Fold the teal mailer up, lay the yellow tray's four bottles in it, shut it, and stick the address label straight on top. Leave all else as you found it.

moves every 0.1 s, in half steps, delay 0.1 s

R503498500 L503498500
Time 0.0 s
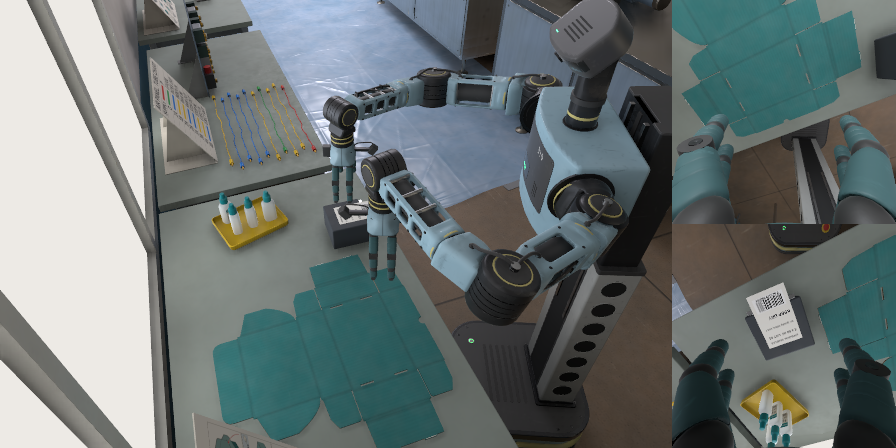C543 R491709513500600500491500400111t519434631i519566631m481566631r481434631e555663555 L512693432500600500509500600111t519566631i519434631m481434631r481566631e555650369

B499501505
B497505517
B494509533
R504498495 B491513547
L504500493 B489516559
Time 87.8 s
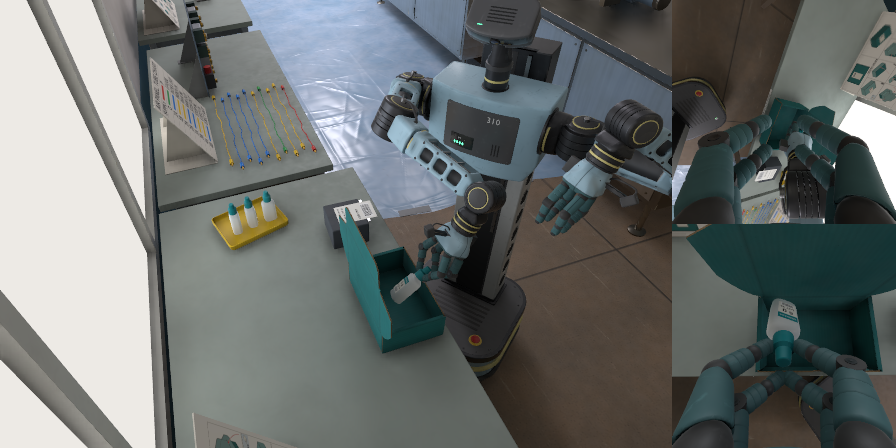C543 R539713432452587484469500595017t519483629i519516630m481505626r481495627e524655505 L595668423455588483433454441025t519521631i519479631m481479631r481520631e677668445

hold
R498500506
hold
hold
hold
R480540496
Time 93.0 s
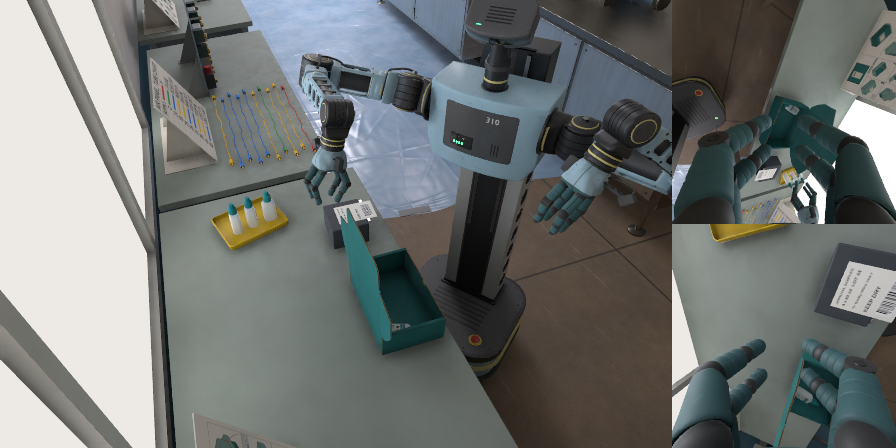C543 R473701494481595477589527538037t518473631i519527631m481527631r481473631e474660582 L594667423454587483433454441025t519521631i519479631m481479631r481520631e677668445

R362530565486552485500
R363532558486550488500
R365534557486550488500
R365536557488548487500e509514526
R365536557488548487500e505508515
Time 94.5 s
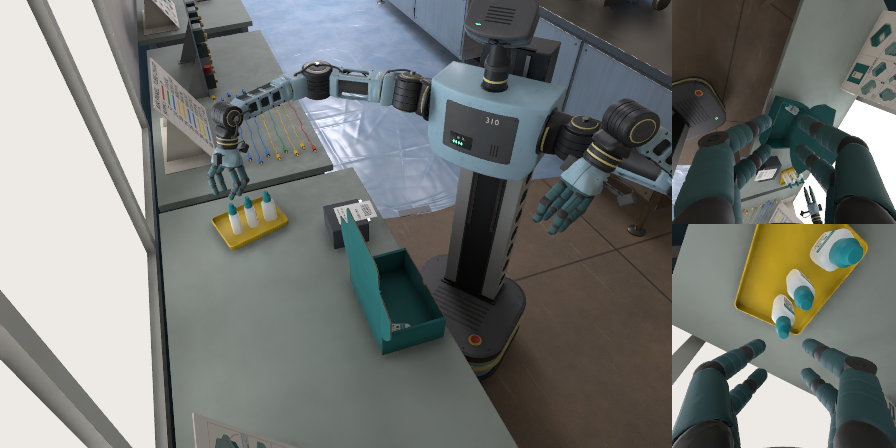C543 R405718521485594470589499455037t518473631i519527631m481527631r481473631e474668586 L594667423455588483433454441025t519521631i519479631m481479631r481520631e677668445

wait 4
R503498500
hold
hold
hold
R494518489500528500500
R487536478500552500500
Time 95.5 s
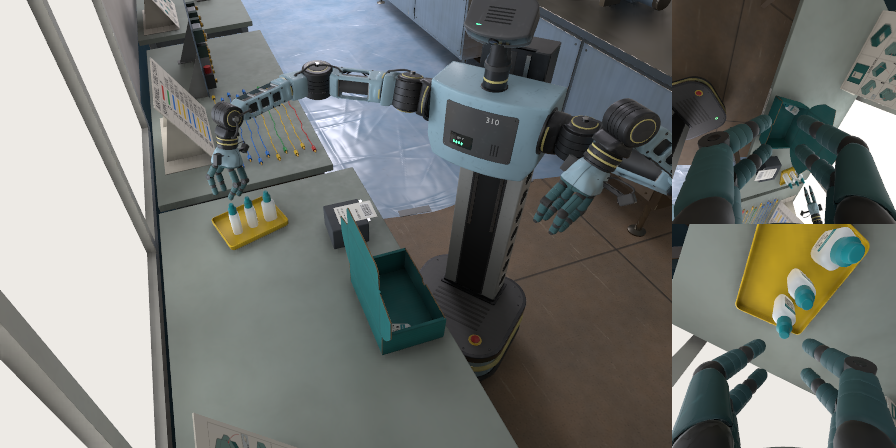C543 R405719520484594470588500452037t518473631i519527631m481527631r481473631e474668585 L594667423455588483433454441025t519521631i519479631m481479631r481520631e677668445

R487552478500552500500
R492554485499534502500
R497554495
R502552501t500506500i500494500m500494500r500506500 L503498503
R503536503t500504499i500495499m500495499r500505499e498502493
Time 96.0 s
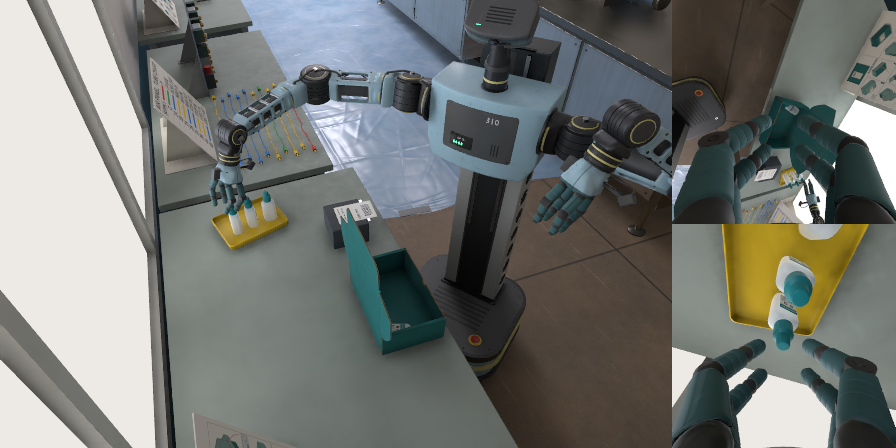C543 R403730517477594475574500432035t518474631i519526631m481526631r481474631e473670582 L594667423455588483433454441025t519521631i519479631m481479631r481520631e677668445

Rt500514496i500479493m500478493r500522493
Rt500505500i500495500m500495500r500505500
Ri500497501m500497501r500503501
Ri500498500m500501501r500499501
Rt500513494i500477490m500480491r500520491
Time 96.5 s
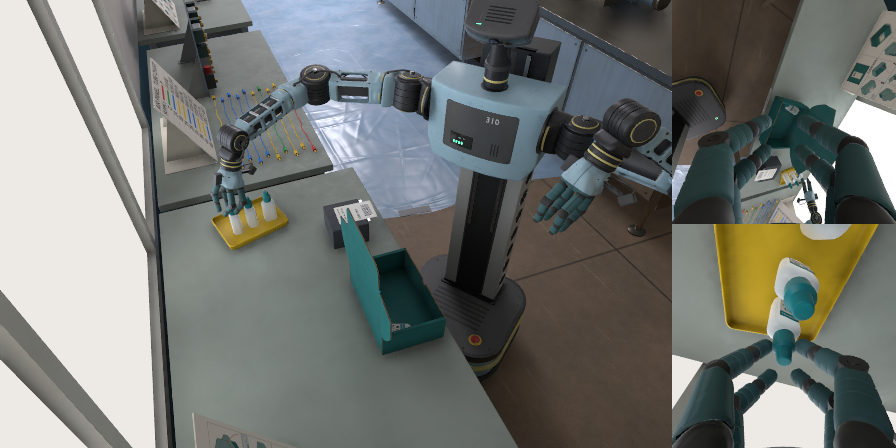C543 R403732517477594475574500432022t518481631i519519631m481516630r481484630e473670582 L594667423455588483433454441025t519521631i519479631m481479631r481520631e677668445

Rt500525486i500462476m500464476r500537476
Rt500530482i500457469m500461470r500539470
Rt500528484i500459470m500471477r500529477
Rt500529484i500457468m500469476r500531476
hold
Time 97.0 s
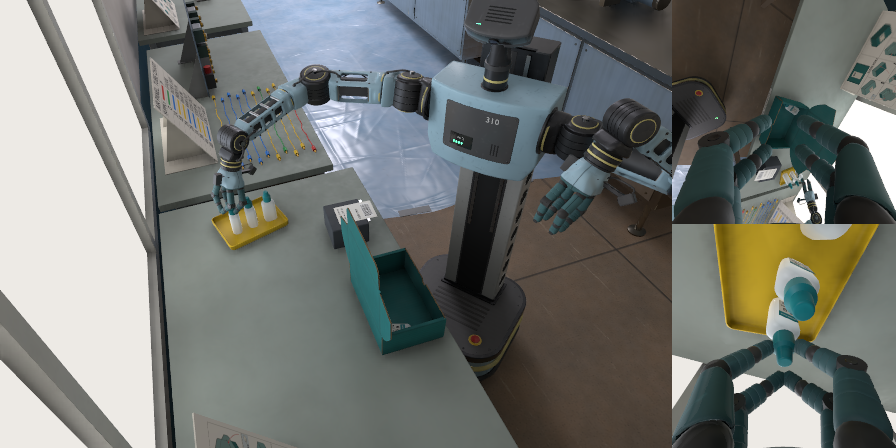C543 R403733517477594475574500432017t518484629i519517630m481505626r481495626e473670582 L594667423455588483433454441025t519521631i519479631m481479631r481520631e677668445

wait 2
R502494501
R502472501
R503442500
R504404498502498501500t500528485i500457469m500470476r500530476
R512376495503494503500
R530356484506480508500
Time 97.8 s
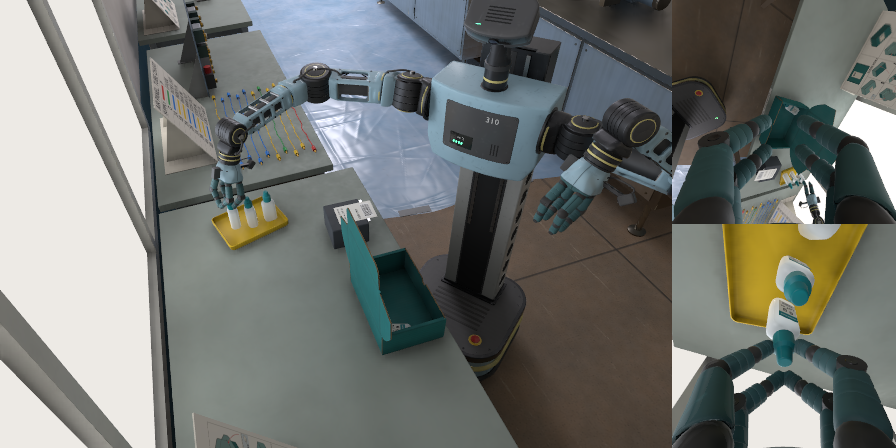C543 R403722517477594475574500433017t518484629i519517630m481505626r481495626e473667583 L594667423455588483433454441025t519521631i519479631m481479631r481520631e677668445

R549348474511468512500
R564342466514458515500
R570340463517452517500
R574340461517450517500e509446478
R573342460517450517500e509438465
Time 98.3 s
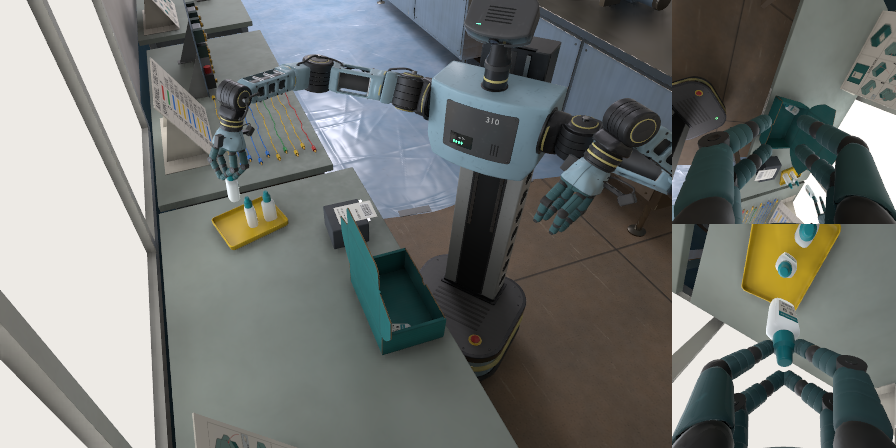C543 R413691511474594476588513454017t518484629i519517630m481505626r481495626e474658582 L594667423455588483433454441025t519521631i519479631m481479631r481520631e677668445

R574342461517450517500e513432458
R575346460518450519500
R588368452518450519500
R604400442520448517500
R625440431521446519500
